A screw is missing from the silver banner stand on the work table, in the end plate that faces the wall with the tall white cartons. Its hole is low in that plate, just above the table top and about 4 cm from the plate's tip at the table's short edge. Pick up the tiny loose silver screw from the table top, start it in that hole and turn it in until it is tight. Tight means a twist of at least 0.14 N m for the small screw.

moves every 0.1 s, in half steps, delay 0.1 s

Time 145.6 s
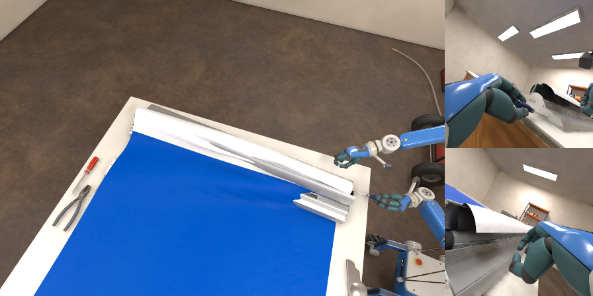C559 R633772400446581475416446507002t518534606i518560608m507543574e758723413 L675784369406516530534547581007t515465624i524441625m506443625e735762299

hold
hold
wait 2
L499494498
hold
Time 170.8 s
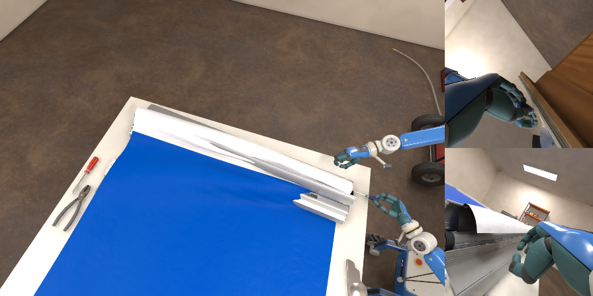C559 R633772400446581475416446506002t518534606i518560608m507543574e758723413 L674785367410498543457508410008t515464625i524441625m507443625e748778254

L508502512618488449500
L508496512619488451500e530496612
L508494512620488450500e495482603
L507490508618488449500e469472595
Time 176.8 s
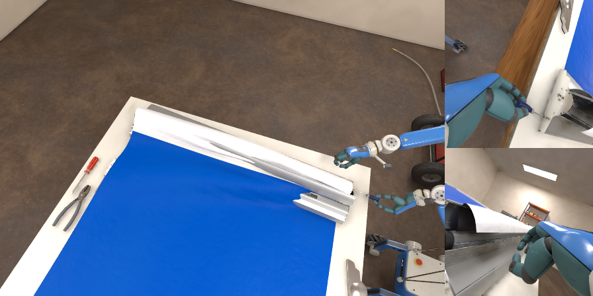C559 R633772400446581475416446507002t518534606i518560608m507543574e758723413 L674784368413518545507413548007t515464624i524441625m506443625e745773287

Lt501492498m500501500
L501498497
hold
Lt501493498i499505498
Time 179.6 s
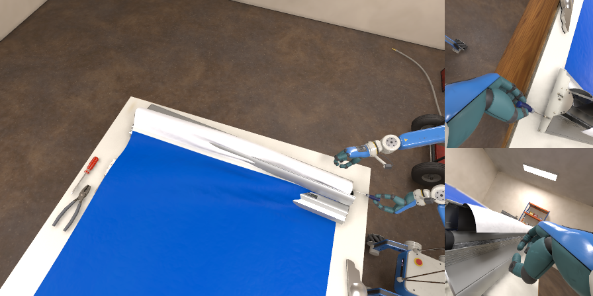C559 R633772400446581475416446507002t518534606i518560608m507543574e758723413 L674784369412518545507413548008t515464624i524441625m507443625e745773288

L499498498
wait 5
L500498500
hold
hold
hold
Lt502495499
L503496497
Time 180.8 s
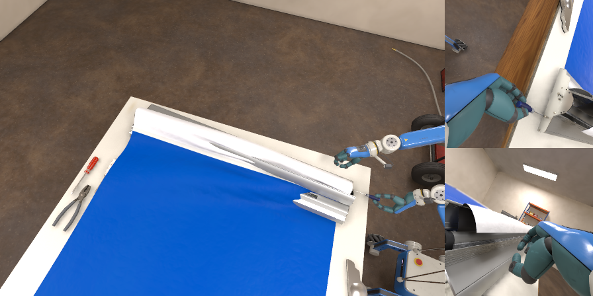C559 R633772400446581475416446507002t518534606i518560608m507543574e758723413 L674784369412518545507413548008t515464624i524441625m507443625e745773288

hold
L501498497
hold
hold
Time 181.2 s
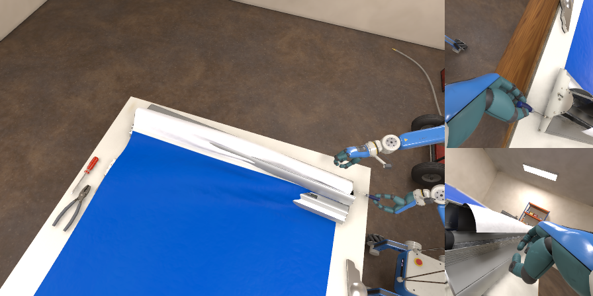C559 R633772400446581475416446507002t518534606i518560608m507543574e758723413 L674784369413518545507413548008t515465625i524441625m507443625e745773288

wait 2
L503496497
hold
L503494497
L502494499
L502494499
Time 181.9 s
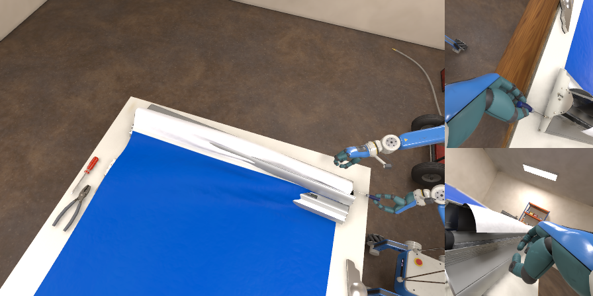C559 R633772400446581475416446507002t518534606i518560608m507543574e758723413 L674783369413518545507413548008t515465625i524441625m507443625e746773288

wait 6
L499496498
hold
hold
L499498498
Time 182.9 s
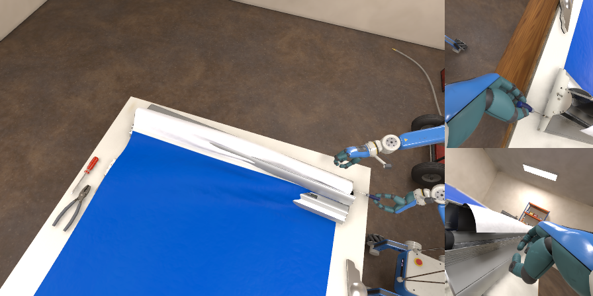C559 R633772400446581475416446507002t518534606i518560608m507543574e758723413 L674783369413518545507413548008t515465625i524441625m507443625e745773288

hold
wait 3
L500496500
L500496500498500501500
L500496500487502505500
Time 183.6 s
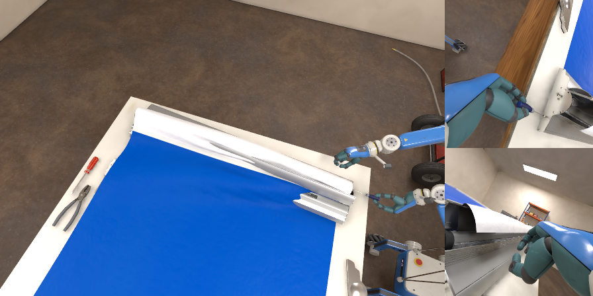C559 R633772400446581475416446507002t518534606i518560608m507543574e758723413 L674783369413518545507413548008t515465625i524441625m507443625e745773288

L500498500472504512500
L500496500458504519500t501494498i499504499e472480518
L501496502452504521500
L500496500463502517500
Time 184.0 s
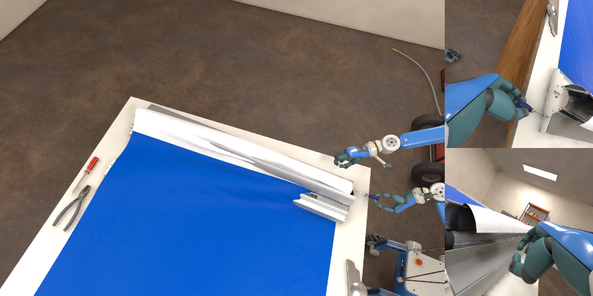C559 R633772400446581475416446507002t518534606i518560608m507543574e758723413 L674783369412519544513422561008t515465625i524441625m507443625e743771290

hold
hold
hold
L500498500480504509500
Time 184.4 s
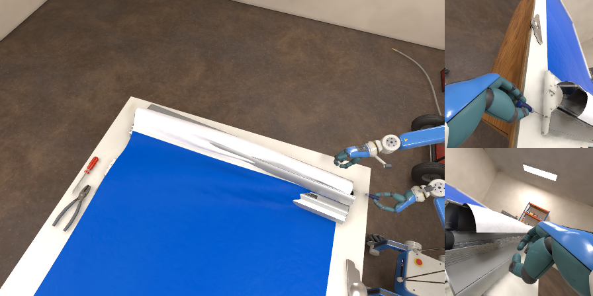C559 R633772400446581475416446507002t518534606i518560608m507543574e758723413 L674783369411520541519434573008t516464624i524440625m507443625e741769292

L501498502454506520500e479480520
L502500506421508533500e465464533
L502500506397510544500e460454543
L504502505384510550500e463450546
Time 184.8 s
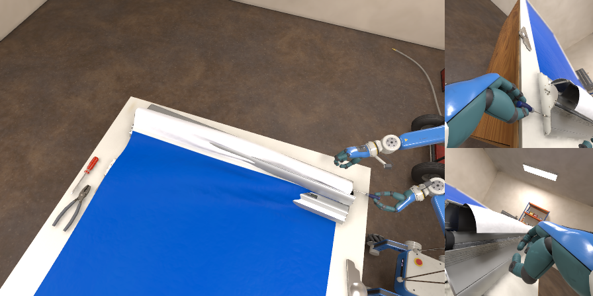C559 R633772400446581475416446507002t518534606i518560608m507543574e758723413 L674783370410521539528458586008t516464624i524440625m507443625e737766295

L501502502380512551500e473456539
L500504500380512551500
L499504498382512551500
L499506498382512551500e498510482
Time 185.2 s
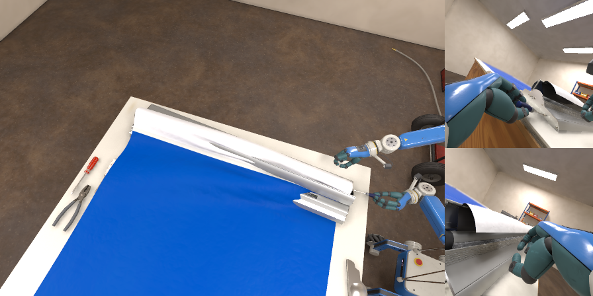C559 R633772400446580475416446507002t518534606i518560608m507543574e758723413 L674784371406517530535541584008t516464624i524440625m507443625e732758302

L499506496384512550500e487518456
L500508494397510544500
L499506492417508537500
L498502494436506528500
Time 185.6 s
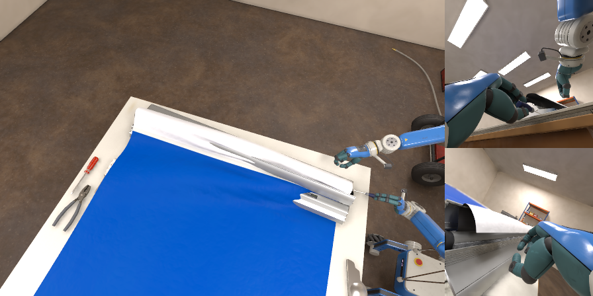C559 R633772400446580475416446507002t518534606i518560608m507543574e758723413 L674785370404507527515595527008t516464624i524440625m507443625e730760295

L499500496448506522500t499494499
L499498498468504511500
L499498498
Le495494504
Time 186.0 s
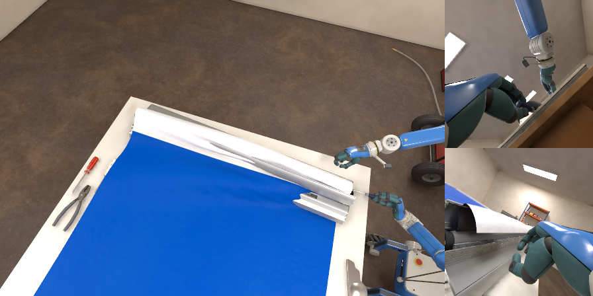C559 R633772400446581475416446507002t518534606i518560608m507543574e758723413 L674785370404502529500600492008t515464625i524440625m507443625e723757288

hold
hold
hold
Le507510496
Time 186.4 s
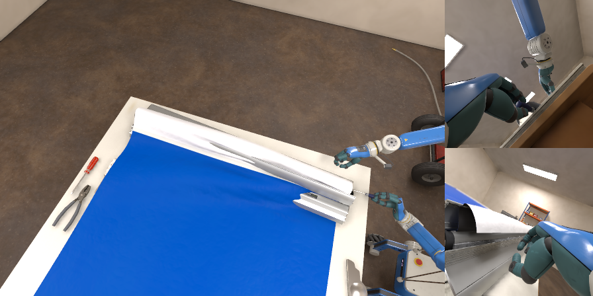C559 R633772400446581475416446507002t518534606i518560608m507543574e758723413 L674785370404503529500600490008t514464625i524440625m507443625e722757289

Le519526483
Lt502494498i500504499e531540474
L499498498e540544474
Le543544477
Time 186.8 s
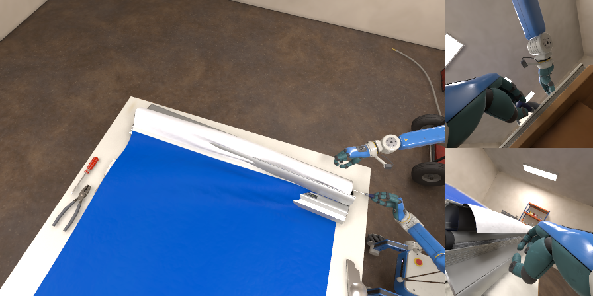C559 R633772400446581475416446507002t518534606i518560608m507543574e758723413 L674785370404503529500600490008t514464625i524440625m507443625e725760286

Le547542482
Le551538487
Le552534493
Le554530498
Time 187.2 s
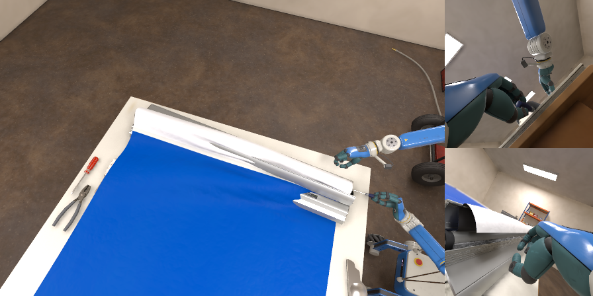C559 R633772400446581475416446507002t518534606i518560608m507543574e758723413 L674785370404503529500600491008t515464624i524440625m507443625e734769281

Le556528504
Le556524508
Le555520513
Le555516517
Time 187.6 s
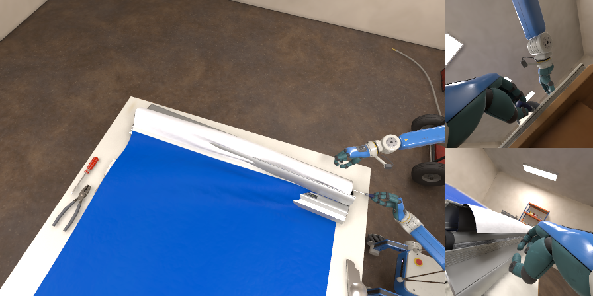C559 R633772400446581475416446507002t518534606i518560608m507543574e758723413 L674786370404503529501600491008t515464624i524440625m507443625e745774281

Le554514522
Le551510525
L501498497487502506500
L499498496465504516500
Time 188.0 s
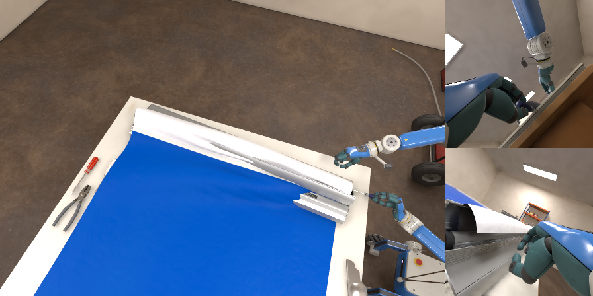C559 R633772400446581475416446507002t518534606i518560608m507543574e758723413 L674786370404503529501600491008t515464624i524440625m507443625e755778285

L497498492436506528500
L497498491408510540500
L497498491388512549500
L497496491381512553500
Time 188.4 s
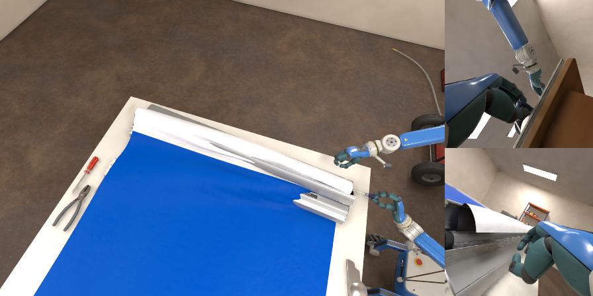C559 R633772400446580475416446507002t518534606i518560608m507543574e758723413 L674786370405500532485588455008t515464624i524440625m507443625e755780274

L497496492379512554500
L497494492377514555500
L497492492388512549500
L498492494404510541500
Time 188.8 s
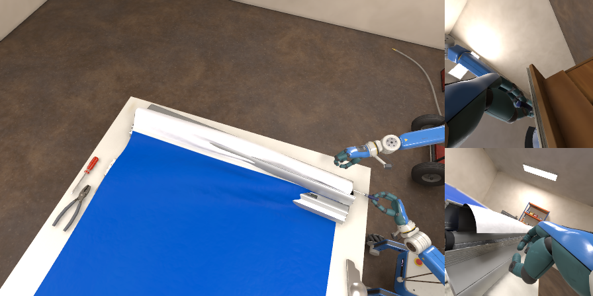C559 R633772400446581475416446507002t518534606i518560608m507543574e758723413 L673786369409497541459521411008t515464624i524440625m507443625e748778256

L499492498417508535500e443470488
L499492498422508533500e439466500
L502492499422508533500
L500492500422508533500
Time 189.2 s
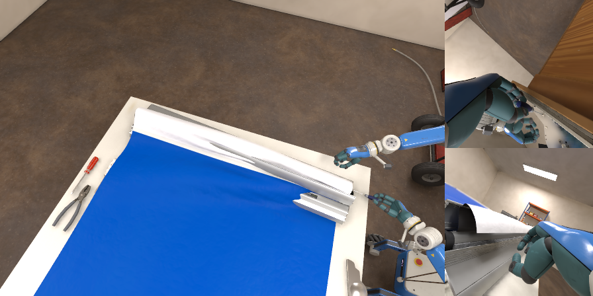C559 R633772400446581475416446507002t518534606i518560608m507543574e758723413 L673785368412501547457458420008t515464624i524440625m507443625e738772252

L501492502413508536500
L501490502397510544500e414436563
L501490504386510549500e419430591
L502490506378510552500e431428612
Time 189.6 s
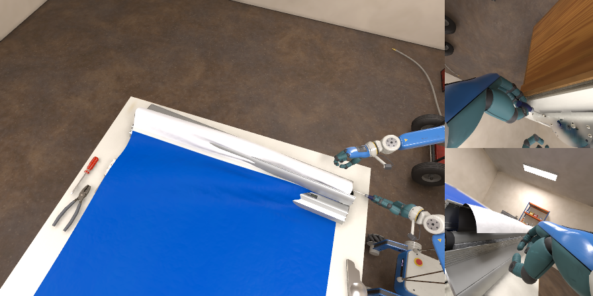C559 R633772400446581475416446507002t518534606i518560608m507543574e758723413 L673784368414507550470413460008t515464624i524440625m507443625e723763257

L504492507378510552500e447428624
L504492507378510550500e469434631
L505496509378510550500e490440630
L505496509378510552500e510448628
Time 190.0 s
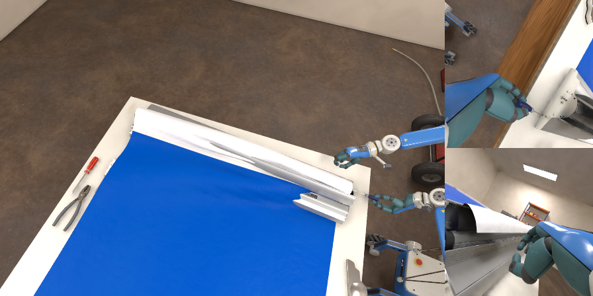C559 R633772400446581475416446507002t518534606i518560608m507543574e758723413 L673783369413517547503407538008t515464624i524440625m507443625e712750278

L505498509378512552500
L504500507380510551500
L503500503397508544500
L503500501419506534500
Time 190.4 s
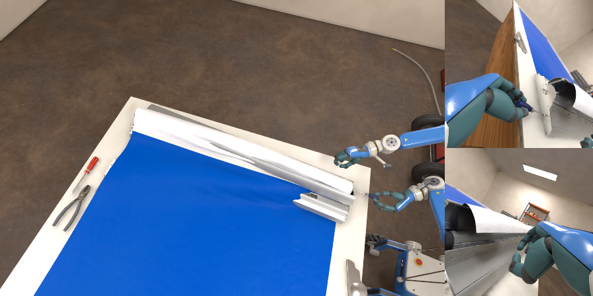C559 R633772400446580475416446507002t518534606i518560608m507543574e758723413 L674783370410520538530468590008t515464624i524440625m507443625e716741301

L502500499441506524500
L502500499450504521500
L502500499463504517500
hold
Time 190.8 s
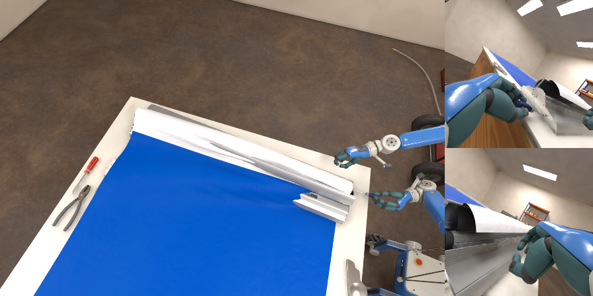C559 R633772400446581475416446507002t518534606i518560608m507543574e758723413 L674784371407518532535519592008t515464624i524440625m507443625e721740310

L499498498
hold
hold
hold
Le504514492
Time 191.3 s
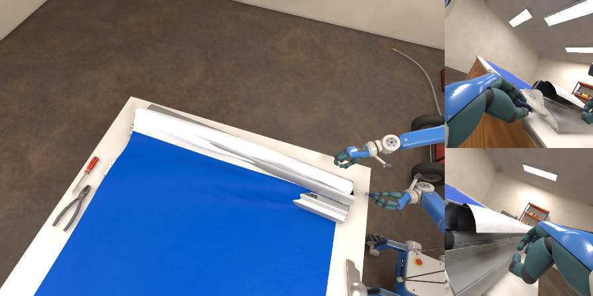C559 R633772400446580475416446507002t518534606i518560608m507543574e758723413 L674784371407518531535528589008t515464624i524440625m507443625e723740311

Le507526485
Le510534480
L499498496500500500500e511532482
L501498496
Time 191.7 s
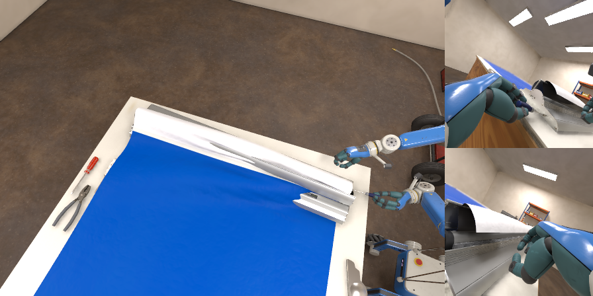C559 R633772400446580475416446507002t518534606i518560608m507543574e758723413 L674784371407518531535528589008t515464624i524440625m507443625e724744308

L503498497t502495498i499505498
L505496496
L507498496502500499500
L506496494518498492500
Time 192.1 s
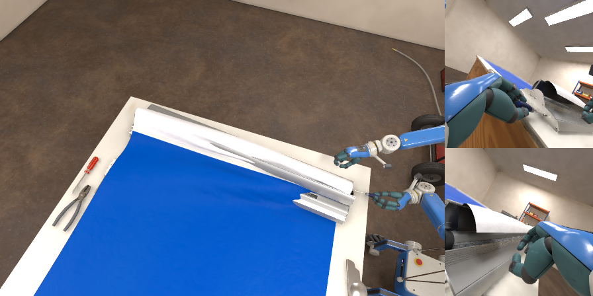C559 R633772400446581475416446507002t518534606i518560608m507543574e758723413 L674784371407518531535528589008t516465624i524440625m507443625e724747307

L502494495542496481500
L500492494574494469500
L497492492598490458500
L499494490612488451500
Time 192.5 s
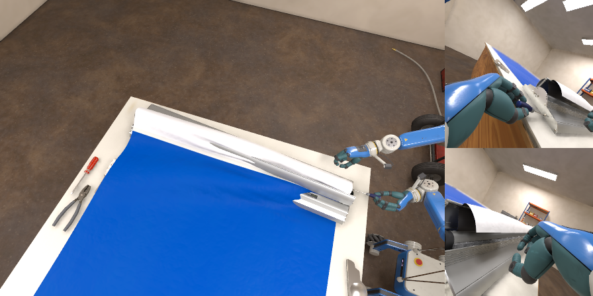C559 R633772400446580475416446507002t518534606i518560608m507543574e758723413 L675784370408520534535502594008t516465624i524440625m507443625e722747303

L497494491615488452500
L499496490617488452500
L499498490617490452500
L499498490614490451500
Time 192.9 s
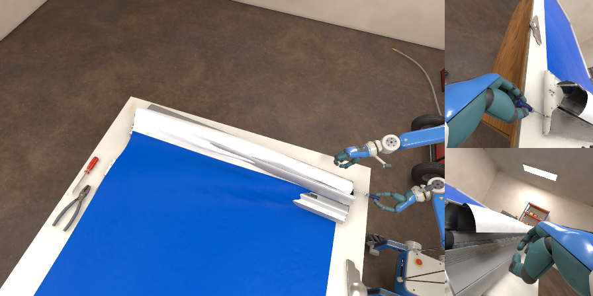C559 R633772400446580475416446507002t518534606i518560608m507543574e758723413 L674783369412520542516428568008t516464624i524440625m507443625e719754288

L499500490616490450500
L499502492616490450500e558562402
L500504494615490452500e573564412
L501506496615490452500
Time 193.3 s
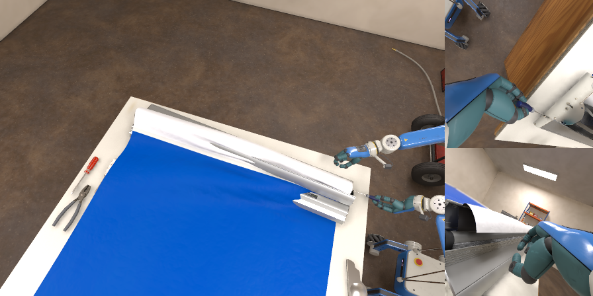C559 R633772400446581475416446507002t518534606i518560608m507543574e758723413 L674783368414513549484401498008t516464624i524440625m507443625e725764268

L504506499613490453500
L504508501616490450500e582542455
L505508502616490450500
L506506504615490452500
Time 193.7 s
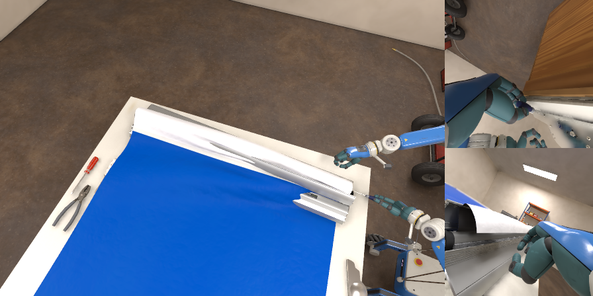C559 R633772400446581475416446507002t518534606i518560608m507543574e758723413 L674784368413504549459440431008t516464624i524440625m507443625e741775256

L506504504615488452500
L505504502617488452500
L504502505617488452500
L504498507617490452500
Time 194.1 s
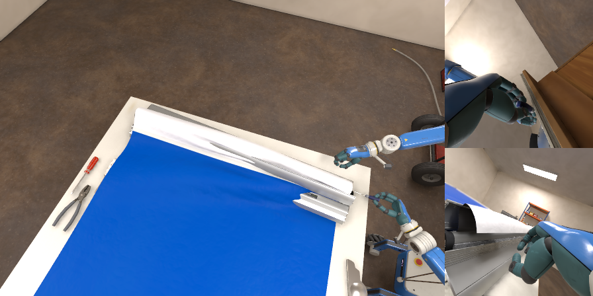C559 R633772400446581475416446507002t518534606i518560608m507543574e758723413 L674786368409498541459518411008t516464624i524440625m507443625e746777254

L507496508615490452500e508506592
L506494506610490456500e518502602
L506492504598488460500e525498605
L506492504594490460500e532494607
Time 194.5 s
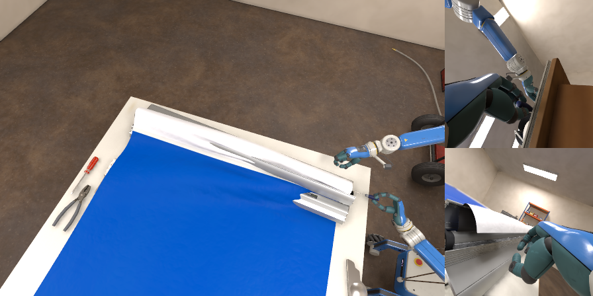C559 R633772400446581475416446507002t518534606i518560608m507543574e758723413 L674786369406499534481584449008t516464624i524440625m507443625e747778268

L506490504592490460500t500495499e519484599
L506490504592490460500e501476590
L503490503592490460500e488468582
L501490502590490461500e486466570
